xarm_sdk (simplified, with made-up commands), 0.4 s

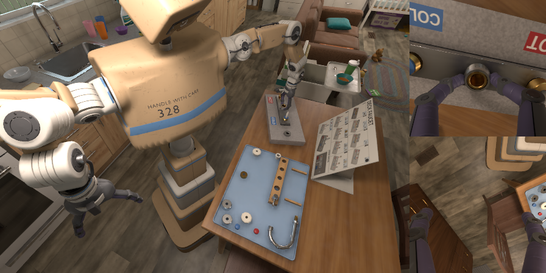R 296 -336 1163, 0 0 -100, 0 100 0, 126, tips 0 -74 146, 0 74 147. L 50 712 832, 0 0 -100, -89 45 0, 33, tips 0 24 145, 0 -25 146. Base. Camera 577 -229 1663, -55 35 -76, 56 83 -2
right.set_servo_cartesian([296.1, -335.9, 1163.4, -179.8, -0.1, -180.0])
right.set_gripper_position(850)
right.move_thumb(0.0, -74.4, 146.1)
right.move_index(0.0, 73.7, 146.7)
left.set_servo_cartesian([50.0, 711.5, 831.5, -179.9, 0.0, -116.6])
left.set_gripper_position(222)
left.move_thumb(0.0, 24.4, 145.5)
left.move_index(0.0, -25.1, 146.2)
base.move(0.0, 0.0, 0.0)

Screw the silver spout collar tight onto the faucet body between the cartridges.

right.set_servo_cartesian([296.0, -335.9, 1163.5, -179.9, -0.1, -180.0])
right.move_index(0.0, 73.6, 146.8)
left.set_servo_cartesian([49.2, 710.2, 831.7, -179.9, -0.3, -169.2])
left.set_gripper_position(121)
left.move_thumb(0.0, 9.7, 140.4)
left.move_index(0.0, -2.6, 138.2)
base.move(0.0, -0.1, 0.0)
